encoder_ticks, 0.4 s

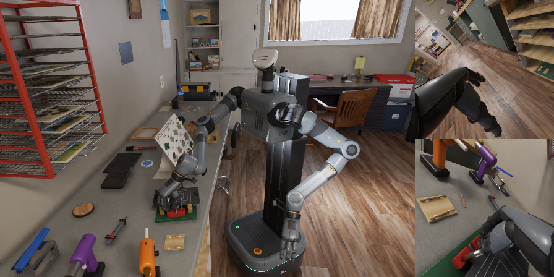R joints 70 2 -74 53 33 -65 75, 673 142 814, 0 0 -100, 100 1 0, 8, tips 17 34 123, 25 58 124, 6 59 124, -14 43 56. L joints -53 37 -9 116 -21 -43 84, 240 435 634, 0 0 -100, -71 -70 0, 96, tips 17 13 122, 29 -106 123, 6 -107 125, -18 -107 121. Torso joints 604. Base. Camera 902 1078 1568, -38 -83 -41, -90 43 -4
2843,2072,1207,2648,2421,1312,2897,8,17,34,123,25,58,124,6,59,124,-14,43,56,1450,2468,1941,3368,1809,1563,3005,96,17,13,122,29,-106,123,6,-107,125,-18,-107,121,604,0,0,2048

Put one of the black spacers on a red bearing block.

2840,2068,1205,2641,2418,1318,2899,0,18,44,120,25,55,123,6,52,121,-13,42,57,1450,2468,1941,3367,1809,1563,3005,96,17,13,122,29,-106,123,6,-107,125,-18,-107,121,604,0,0,2048
